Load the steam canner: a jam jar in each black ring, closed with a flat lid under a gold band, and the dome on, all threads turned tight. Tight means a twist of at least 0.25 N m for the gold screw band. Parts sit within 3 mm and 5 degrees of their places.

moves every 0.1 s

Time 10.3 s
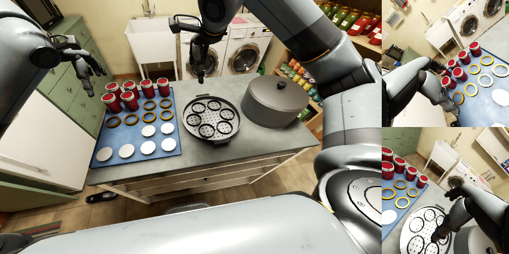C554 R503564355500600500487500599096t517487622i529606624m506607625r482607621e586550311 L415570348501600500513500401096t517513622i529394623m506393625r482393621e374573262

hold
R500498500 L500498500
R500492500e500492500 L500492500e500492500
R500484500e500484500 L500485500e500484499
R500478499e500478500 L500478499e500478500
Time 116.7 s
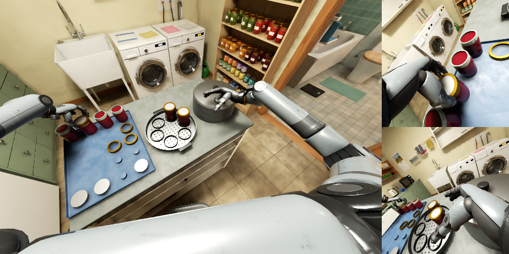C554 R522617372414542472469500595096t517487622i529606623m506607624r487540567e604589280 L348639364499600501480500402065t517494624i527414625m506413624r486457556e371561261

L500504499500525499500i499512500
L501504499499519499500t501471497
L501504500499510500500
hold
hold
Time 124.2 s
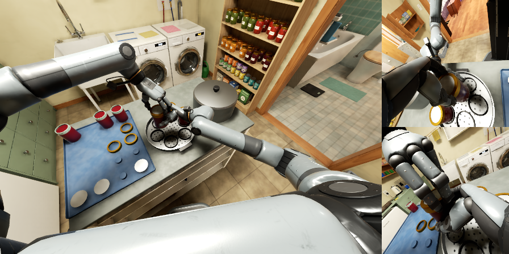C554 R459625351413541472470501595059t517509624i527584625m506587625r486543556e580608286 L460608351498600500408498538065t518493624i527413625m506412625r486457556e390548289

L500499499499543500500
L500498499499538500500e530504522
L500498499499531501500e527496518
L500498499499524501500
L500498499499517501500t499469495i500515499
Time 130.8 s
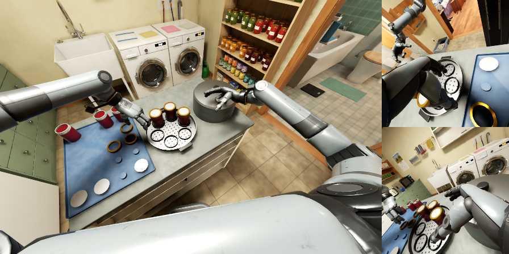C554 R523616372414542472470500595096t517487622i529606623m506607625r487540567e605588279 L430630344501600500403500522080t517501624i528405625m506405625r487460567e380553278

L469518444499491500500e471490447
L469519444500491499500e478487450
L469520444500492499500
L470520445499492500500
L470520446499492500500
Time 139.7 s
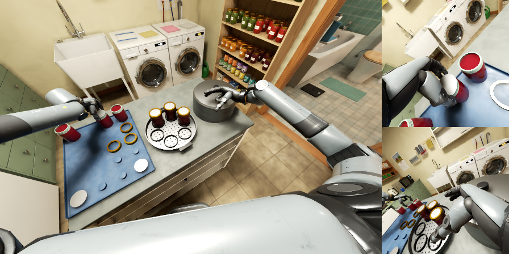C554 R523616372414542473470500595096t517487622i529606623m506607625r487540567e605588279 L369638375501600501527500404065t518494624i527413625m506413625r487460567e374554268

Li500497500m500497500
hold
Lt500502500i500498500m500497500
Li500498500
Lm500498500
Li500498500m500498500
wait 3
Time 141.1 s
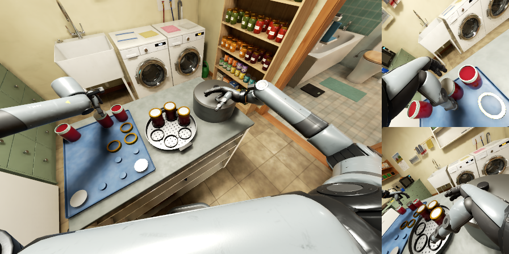C554 R523616372414542472470500595096t517487622i529606623m506607625r487540567e605588279 L381624372501600501557501418084t517503624i528403625m506404625r487460567e373549265

L558496488499472500500e509500519
L548518491499470501500e515515530
L534539494499468501500e521527535
L517554496499471500500e523532533
L505557498499474500500
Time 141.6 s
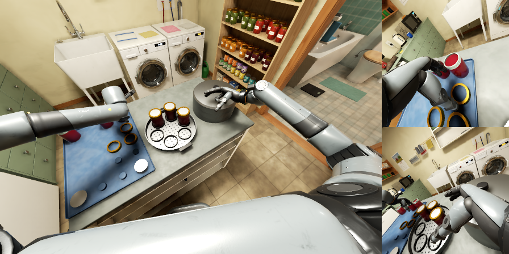C554 R523616372414542473470500595096t517487622i529606623m506607625r487540567e605588279 L399641367500600500591500460084t517503624i528403625m506403625r487460567e381558279

L501547499499480500500
L501531499500487500500
L501516499
L500505499500498501500
hold
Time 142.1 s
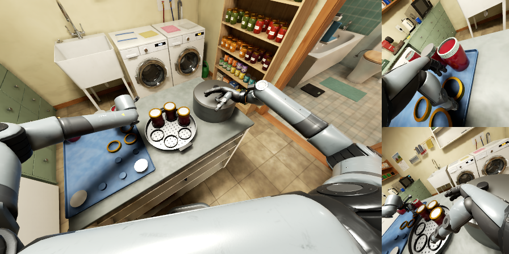C554 R523616372414542473470500595096t517487622i529606623m506607625r487540567e605588279 L400653367500600500597500476084t517503624i528403625m506403625r487460567e388568285

L500499500500500500500
hold
L500500500
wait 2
L500509499
L501517499501500500500
L500518500
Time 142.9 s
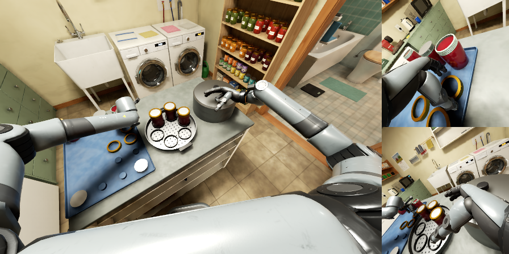C554 R523616372414542473470500595096t517487622i529606623m506607625r487540567e605588279 L400657367500600500597500476084t517503624i528403625m506403625r487460567e389570285

L500513500
L500508499
hold
hold
hold
Lt500495500i500505500m500505500
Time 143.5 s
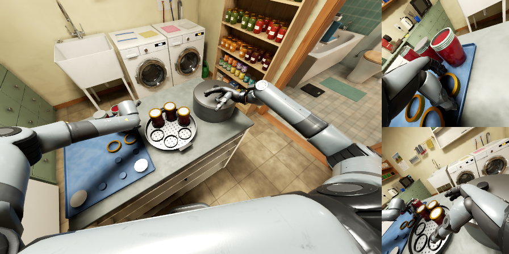C554 R523616372414542473470500595096t517487622i529606623m506607625r487540567e605588279 L400661367500600501597500476084t517503624i528403625m506403625r487460567e390572286

Lt500489500i499511500m500511500
Lt500489500i499511500m500512500
Lt500500499i500499500m500500499
Lt500492500i500502500m500502499r500500499
Lt501479500i499508500m500508499r500500497
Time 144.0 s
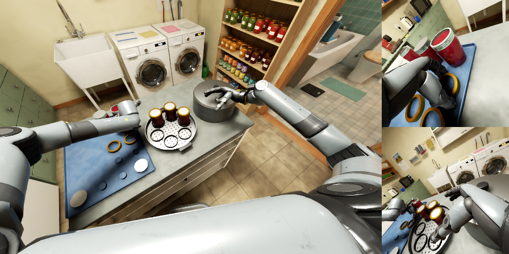C554 R523616372414542473470500595096t517487622i529606623m506607625r487540567e605588279 L400661367500600501597500476069t517496623i527411625m506410624r487460566e390572286

Lt502468497i499516499m500515498
Li499515500m500515498r500500497
L500490500500497500500t502469495i499518499m500518497r500500497e499491501
L500473500500492500500r500500497
L498456501500487500500r500500497
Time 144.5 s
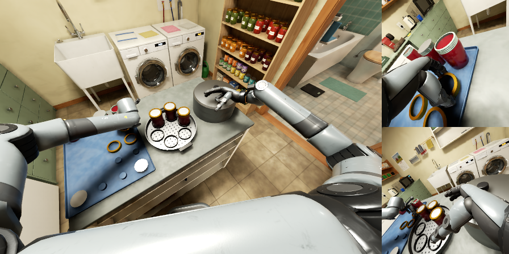C554 R523616372414542473470500595096t517487622i529606623m506607625r487540567e605588279 L400655367500600501598500481065t516493624i527412625m506411624r487460561e389569286

L495444501500482500500r500500497
L483444504500478500500e500478505
L466456509499476500500t503470496i499516499m500517498r500499498
L452472512499476500500t503471496i499515499m500516498
L447487513499478499500t503473497i499514499m500515498r500499499
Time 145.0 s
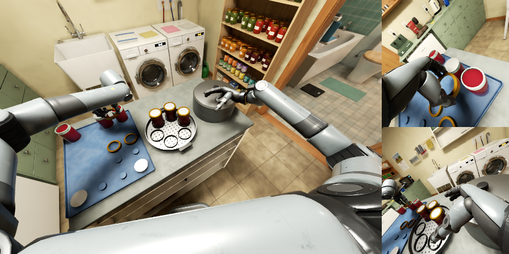C554 R523616372414542473470500595096t517487622i529606623m506607625r487540567e605588279 L386631371500600501598500521065t516493624i527413625m506412624r487459558e390561289

L449495512499480500500t503474497i499513499m500514498r500499499
L460497510500485501500t503475498r500499499
L475498506500490501500r500499499
L488499502i499513500
Lt502472497
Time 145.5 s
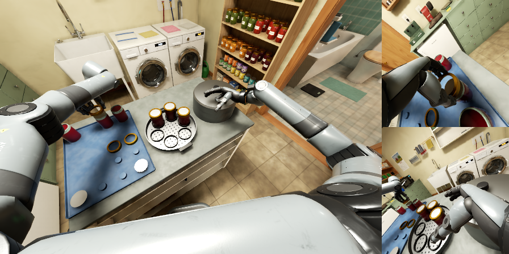C554 R523616372414542473470500595096t517487622i529606623m506607625r487540567e605588279 L368630375501600499590500544065t517494624i527413624m506412624r486458556e402565297

Lt503471496i499514499m500514498
Lt503469496i499515499m500515498
hold
hold
Lt503470496
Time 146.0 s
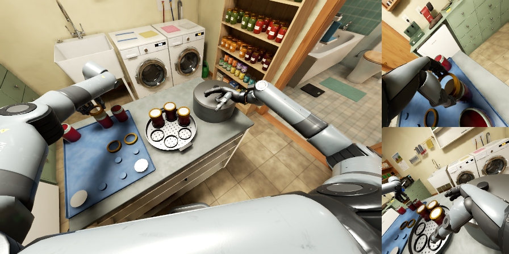C554 R523616372414542473470500595096t517487622i529606623m506607625r487540567e605588279 L368630375500600500590500544065t517494624i527413625m506412624r486457556e402565297

hold
hold
L499510500501500500500
L499519501t502471496i499514499
L499519501
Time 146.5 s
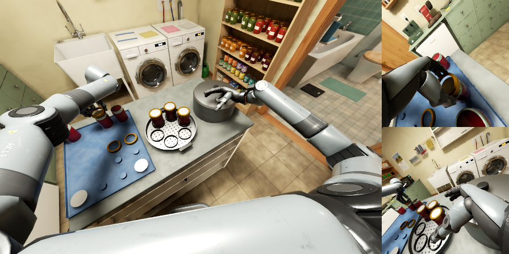C554 R523616372414542473470500595096t517487622i529606623m506607625r487540567e605588279 L368635376500600500590500544065t517494624i527413625m506412624r486457556e404567297

L500512501
L500508500501500500500t502472497i499513500m500514498
L500507499
L499504499t502474498m500513499
Lt502476498i499511500
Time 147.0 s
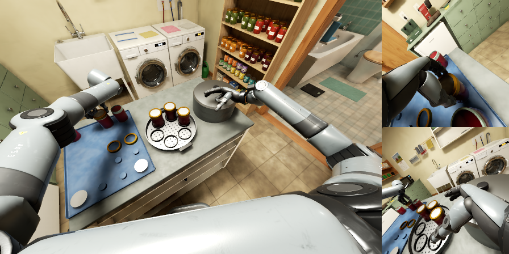C554 R523616372414542473470500595096t517487622i529606623m506607625r487540567e605588279 L368639376500600501590499544065t517494624i527414625m506412624r486457556e406570298

Lt502475498
Lt502472497i499512499m500514498
L500502500500501499500t502470496i499513499m500515498
L500502500500509499500e482493493
L500502500500518500500
L499502499500527500500t502471497m500514498
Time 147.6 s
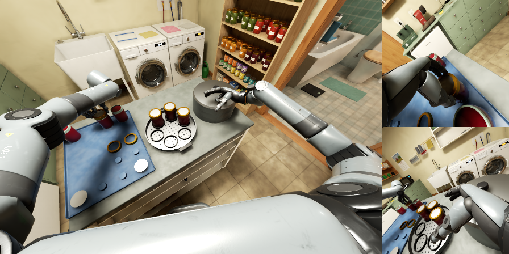C554 R523616372414542473470500595096t517487622i529606623m506607625r487540567e605588279 L368639376500600501595500531065t517494624i527414625m506412624r486457556e399568295

L499502499500535499500
L499503499499542499500t502473497i499512500
L500503499499546500500e466485465
L500503499500549500500
L500503499500550499500
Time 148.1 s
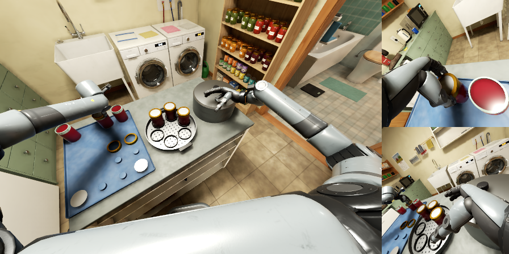C554 R523616372414542472470500595096t517487622i529606623m506607625r487540567e605588279 L368639376500600500590500456065t517494624i527414625m506412624r486457556e380560278

L500503499499550499500e482486472
L500503499500548500500
L500503499500542500500
L500503499500536499500
L499503499499533499500e500488502
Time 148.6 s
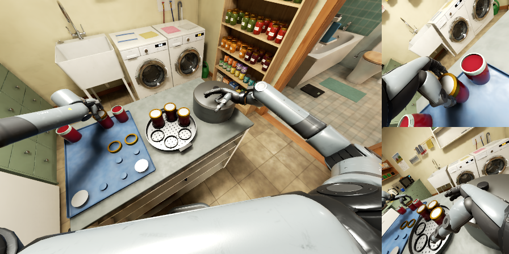C554 R523617372414542473470500595096t517487622i529606623m506607625r487540567e605589279 L368640376500600500529500404065t517494624i527414625m506412624r486457556e374556269

R500500501 L498503499499530500500
L498503500500527500500
L500503500499526500500e502516502
L500503500499528500500
L500503500499532500500e507536509
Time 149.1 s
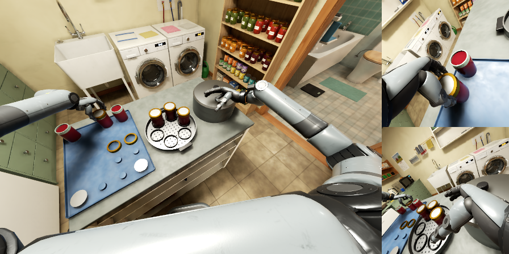C554 R523616372414542473470500595096t517487622i529606623m506607625r487540567e605588279 L368639376499600500477500403065t517494624i527414625m506412624r486457556e375558271

L500503500499536500500e516539519
L500504498499533499500
L501504498499527499500
L502504499499518500500
hold
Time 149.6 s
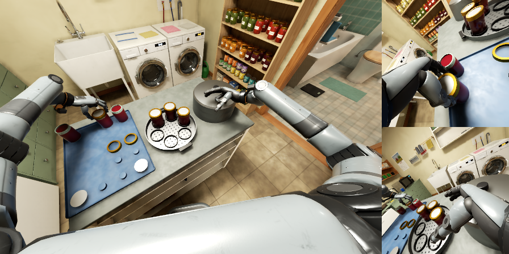C554 R523616372414542473470500595096t517487622i529606623m506607625r487540567e605588279 L367639376500600501432501427065t517494624i527414625m506412624r486457556e386569283

L502503499
hold
L501504499
hold
L501493500499496500500
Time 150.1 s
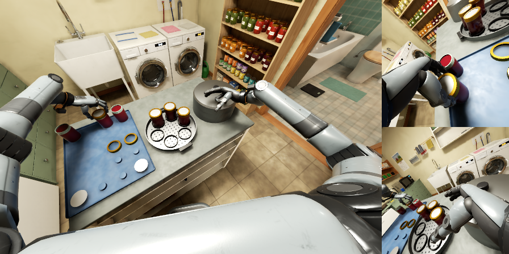C554 R523616372414542473470500595096t517487622i529606623m506607625r487540567e605588279 L368639376500600501431501428065t516494624i527414625m506412624r486457556e386569283

L500477500499489500500
L500457500500481500500
L504443498500475500500t502472497i499513499
L515442496501472500500
L527452494501470500500
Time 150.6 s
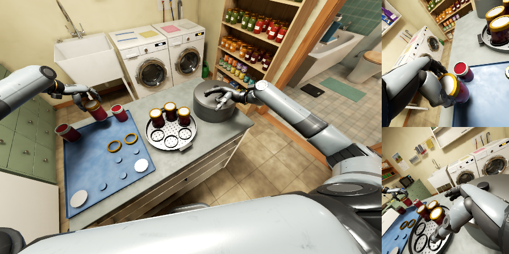C554 R523616372414542472469500595096t517487622i529606623m506607625r487540567e606588279 L370618375499600500462500408065t516494624i527414625m506412625r486457556e374556266

L536467492500470500500
L544480491501472499500
L550491490501473499500e496499488
R489501496 L555496488501472499500e499510499
R474503490 L558496488501471500500e502511509
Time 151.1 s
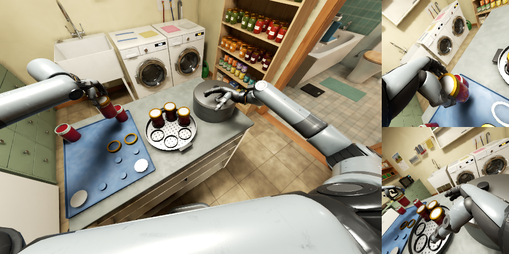C554 R522617371414542472470500595096t517487622i529606623m506607625r487540567e605589279 L394609368499600500514500401065t516494624i527414625m506412625r486457556e370551257

R462505486 L560497487500470500500e506511523
R458507485 L561497487500469500500e513515532
R456506485 L561497487500469500500e519516540
R456506485 L561498487500470500500e526514546
R456506484 L561498487500470500500e534512550
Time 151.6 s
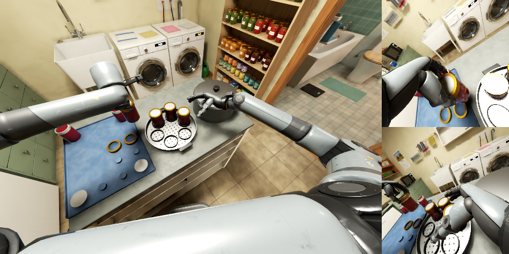C554 R496620363414542472469500595096t517487622i529606623m506607625r487540567e601589285 L429608360500600501569500428065t516494624i527414625m506412625r486457556e382560279

R456506484 L562497487499470500500t503473497i499512499e541507551
R456506484 L561498486499470500500e546494549
R456506484 L559498486499471500500e550483545
R461504485 L548497489499476501500t502474498i500511500m499513499e546481535
R469504488 L534497492499483501500e535482524
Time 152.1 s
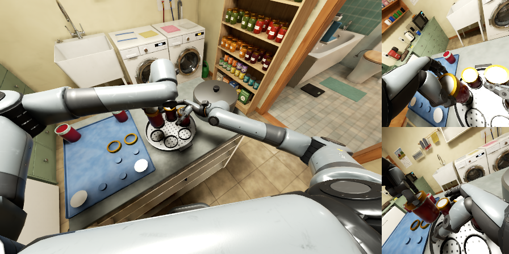C554 R475624356414542472469500595096t517487622i529606623m506607625r487540567e592596288 L456608353500600501594500467065t517494624i527414625m506412625r486457556e401556297

R481503493e486518498 L519498495499490500500t502474497m499513498e520488512
R492501497e495506500 Lt502472497i499513500m499515498e508495504
R498499500 Lt502470496i499515499m499516497
Lt502469496i499515499
Li499515499m499517497
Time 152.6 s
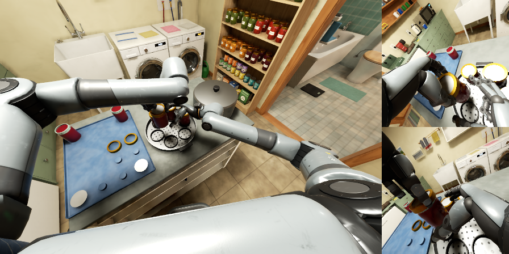C554 R470624355414542472469500595096t517487622i529606623m506607625r487540567e589600288 L460608352500600500597500476064t517493624i527413625m506412625r486457556e407552300

L501498499i499515499
Li499514499m499516497
Li499514499
hold
hold
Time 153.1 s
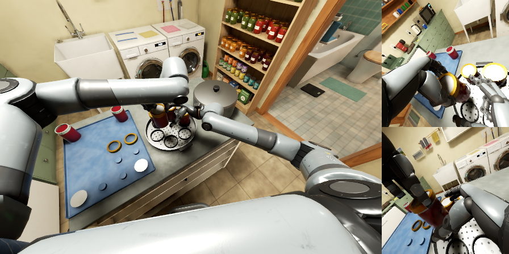C554 R470624355414542472469500595096t517487622i529606623m506607625r487540567e589600288 L461608352500600500597500475064t517493624i527414625m506412625r486457556e407552300

R487500495t499504501i499491501m500496500
R475500491501500500500t499509502i499486502m500490500
R474501492t500514502i499485501m500488500 Lt502470496i499514499
R480501494t500515501i499487500m500488500
R490500496t500511500i499489500m500488500
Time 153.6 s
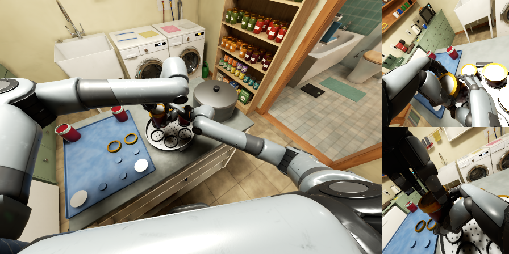C554 R460624352414542472469499595070t517503624i527587625m506593624r487540567e581607287 L461608352500600500597500475064t517493624i527414625m506412625r486457556e407552300

Rt500509499i500495500m500488500
Rt500509500i500499500m500489500
Rt500510500i500495500m500498500r500500499
Rt501522499i499488499m500494499r500500497
R499500499t502531495i499483498m500488497
